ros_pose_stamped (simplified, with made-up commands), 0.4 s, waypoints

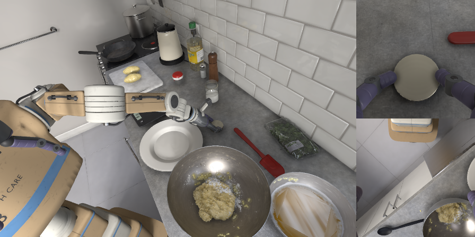R 282 34 368, 0 0 -100, 0 100 0, 126, tips 0 -74 146, 0 74 147. L 505 535 25, 45 45 -77, 71 -71 0, 47, tips 0 32 145, 0 -31 145. Camera 640 -10 649, -35 62 -70, 93 32 -17
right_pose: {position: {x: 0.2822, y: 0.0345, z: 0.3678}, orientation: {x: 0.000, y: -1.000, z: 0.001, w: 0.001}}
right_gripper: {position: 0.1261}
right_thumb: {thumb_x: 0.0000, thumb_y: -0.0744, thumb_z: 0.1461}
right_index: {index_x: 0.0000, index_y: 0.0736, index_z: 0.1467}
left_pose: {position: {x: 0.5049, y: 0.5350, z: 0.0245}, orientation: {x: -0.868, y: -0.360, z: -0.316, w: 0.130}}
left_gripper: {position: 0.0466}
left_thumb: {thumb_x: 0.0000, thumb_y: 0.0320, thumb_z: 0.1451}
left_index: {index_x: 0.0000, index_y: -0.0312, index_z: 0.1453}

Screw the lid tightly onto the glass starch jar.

right_pose: {position: {x: 0.2822, y: 0.0350, z: 0.3676}, orientation: {x: 0.000, y: -1.000, z: 0.001, w: 0.001}}
left_pose: {position: {x: 0.5045, y: 0.5346, z: 0.0215}, orientation: {x: -0.869, y: -0.361, z: -0.313, w: 0.129}}
left_gripper: {position: 0.0270}
left_thumb: {thumb_x: 0.0000, thumb_y: 0.0060, thumb_z: 0.1368}
left_index: {index_x: 0.0000, index_y: 0.0059, index_z: 0.1311}
